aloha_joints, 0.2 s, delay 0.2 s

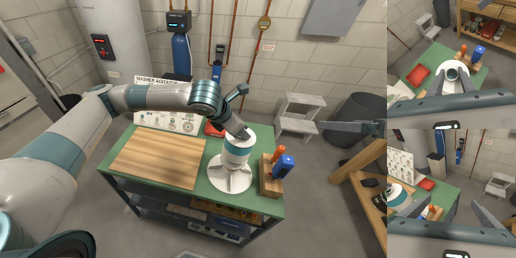R joints 28 51 3 125 -113 87 15, 611 -363 346, 69 36 -63, 37 -92 -11, 128. L joints 76 26 -75 127 -125 78 49, 555 -59 289, 42 -49 -76, -76 -65 0, 42. Torso joints 817. Base. Camera 134 18 704, 68 17 -72, 24 -97 0
[1.332, 0.449, -1.304, 2.212, -2.176, 1.353, 0.852, 0.33, 0.486, 0.884, 0.058, 2.185, -1.964, 1.521, 0.265, 1.00, 0.817, 0.000, 0.000, 0.000]

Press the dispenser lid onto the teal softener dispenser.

[1.316, 0.451, -1.313, 2.221, -2.207, 1.350, 0.855, 0.25, 0.487, 0.884, 0.058, 2.184, -1.965, 1.521, 0.264, 1.00, 0.817, 0.000, 0.000, 0.000]
